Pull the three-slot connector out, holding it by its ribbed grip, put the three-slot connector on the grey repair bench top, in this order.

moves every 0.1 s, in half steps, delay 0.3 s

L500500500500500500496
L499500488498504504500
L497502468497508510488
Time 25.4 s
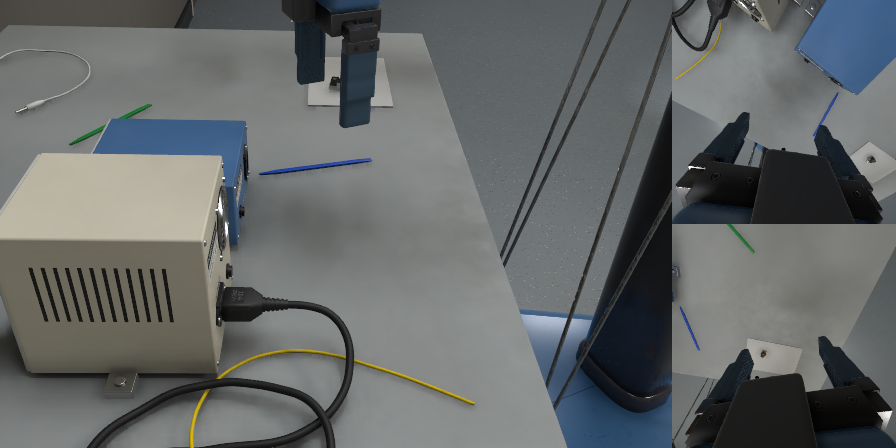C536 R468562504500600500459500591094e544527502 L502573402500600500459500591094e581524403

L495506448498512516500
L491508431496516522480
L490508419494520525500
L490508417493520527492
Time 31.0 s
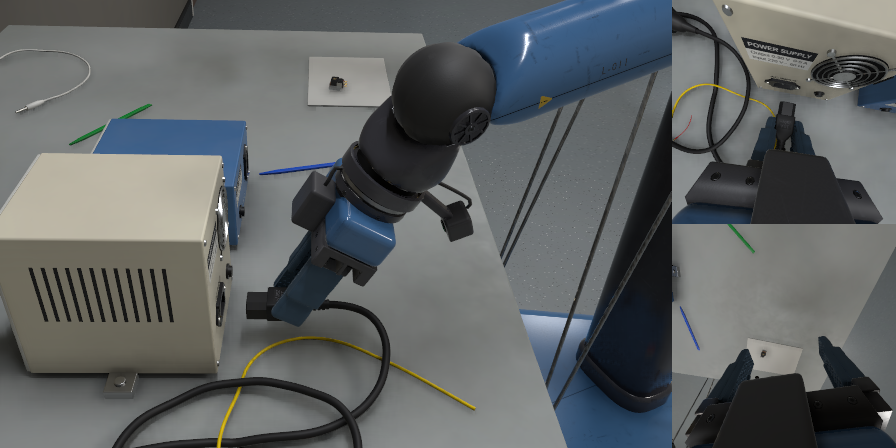C536 R468562504500600500459500591094e544527502 L492604361450587499498500600025e592528389

L499518510
L500514504
hold
hold
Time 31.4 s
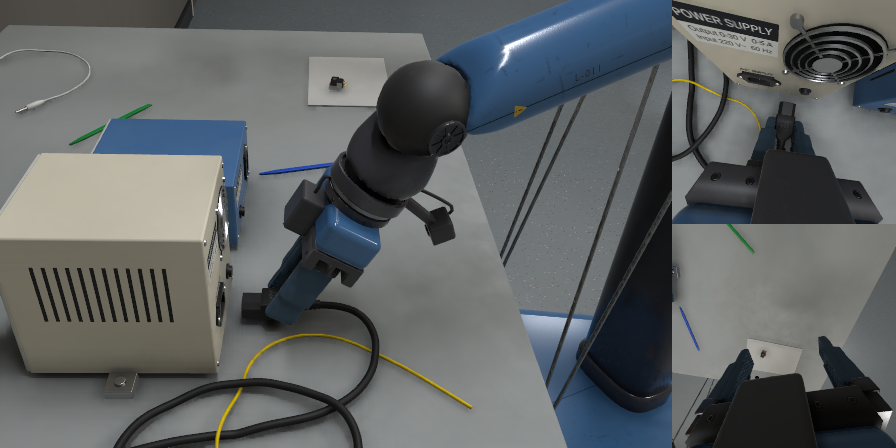C536 R468563504500600500459500591094e544527502 L490609367450587499498500600025e590527391

L502504500
hold
L502504500500500500521
hold
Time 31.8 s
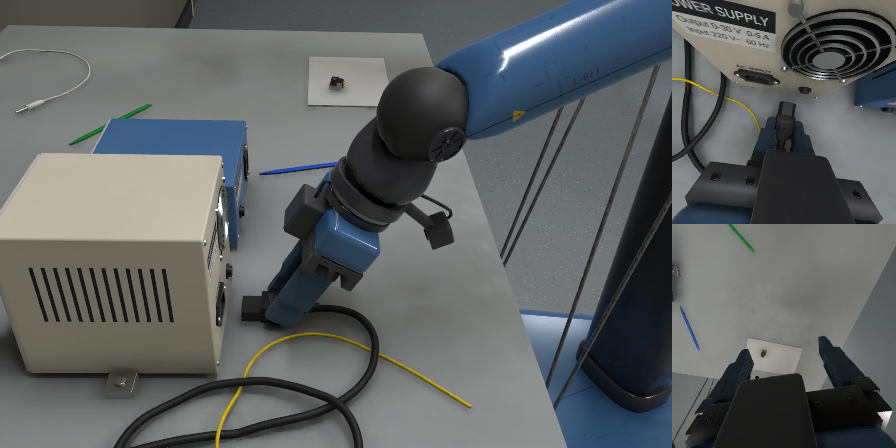C536 R468562504500600500459500591094e545527502 L490610367450587499498500600025e588526390

hold
hold
hold
hold
L500496500
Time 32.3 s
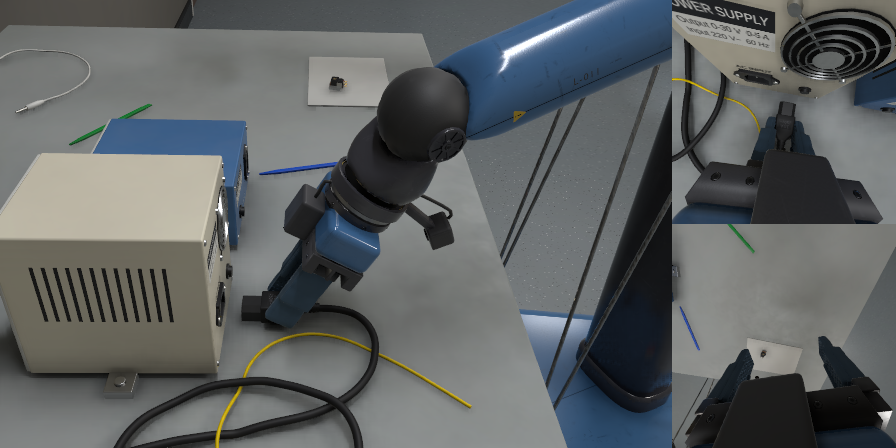C536 R468562504500600500459500591094e545527502 L490610367450586499498500600025e589526390

L504478500
L512456501500500500540
L522436500500500500540
L530422501500500500534
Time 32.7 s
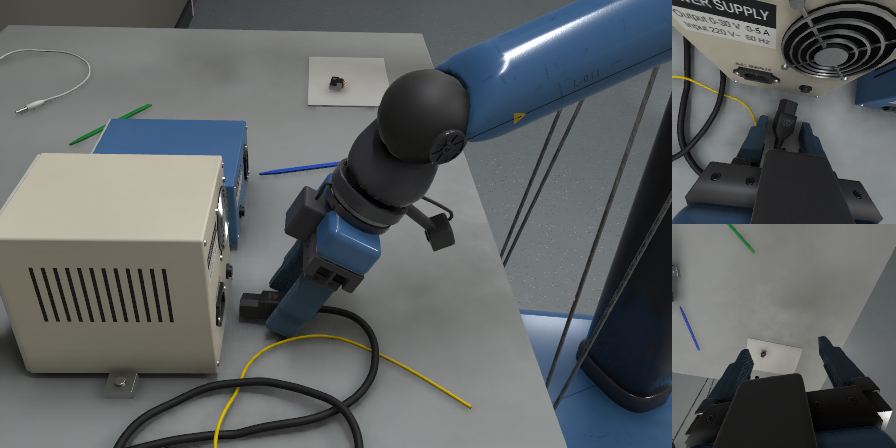C536 R468563504500600500459500591094e544527502 L490611367450587499498500600046e589526390

L536418500
L536424500
L528442501
L518462500
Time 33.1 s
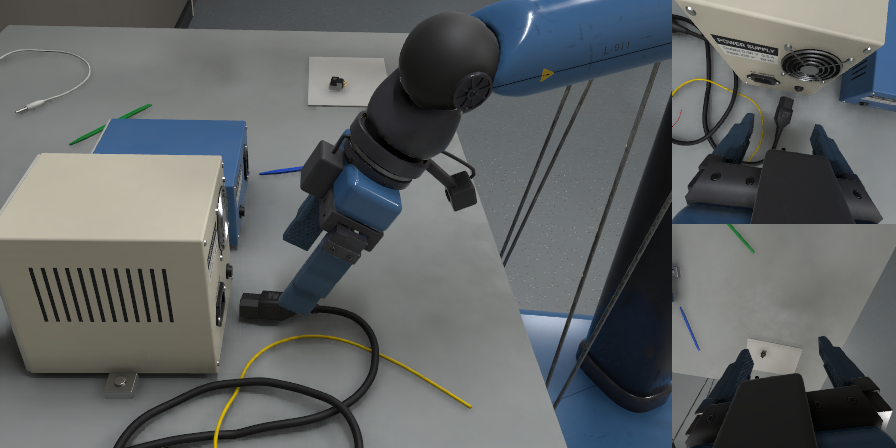C536 R468563504500600500459500591094e544527502 L495597367450587499498500600089e598530393

L510482499
hold
L500500500
hold
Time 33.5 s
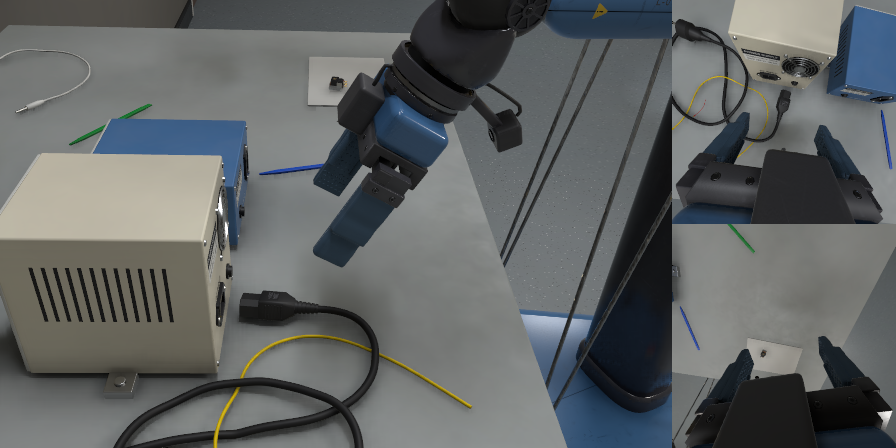C536 R468562504500600500459500591094e544527502 L501584367450586499498500600094e606533395

hold
hold
hold
hold
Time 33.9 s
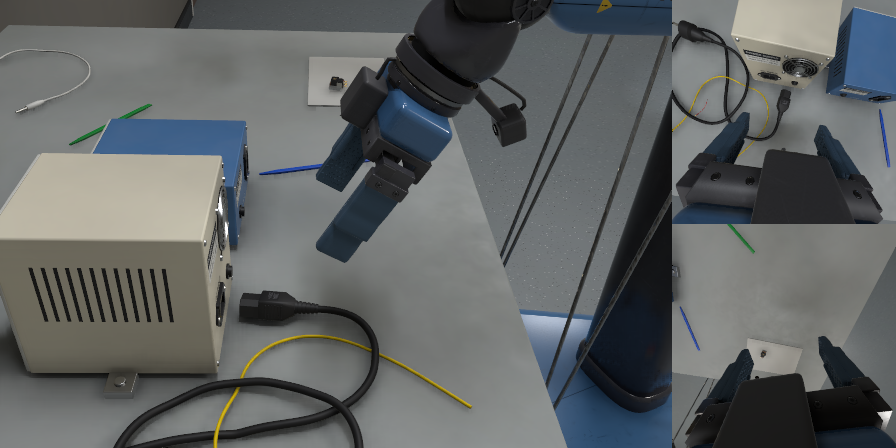C536 R468562504500600500459500591094e544527502 L501583367450587499498500600094e606533395

hold
hold
hold
hold
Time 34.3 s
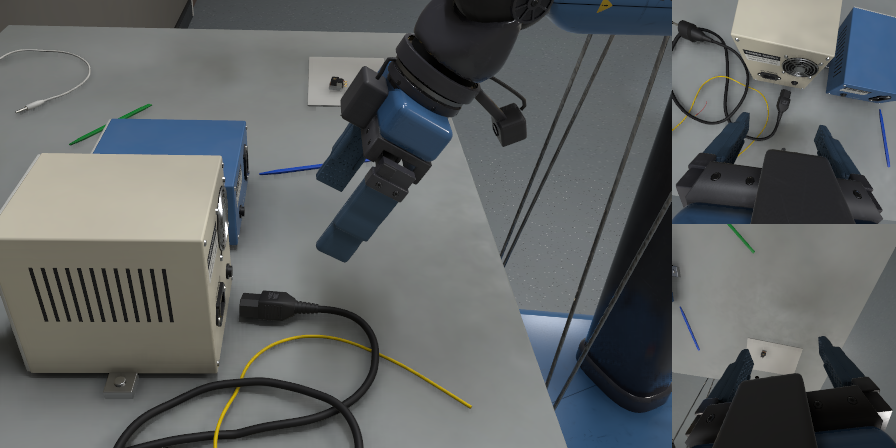C536 R468562504500600500459500591094e544527502 L502583367450587499498500600094e606533395

done
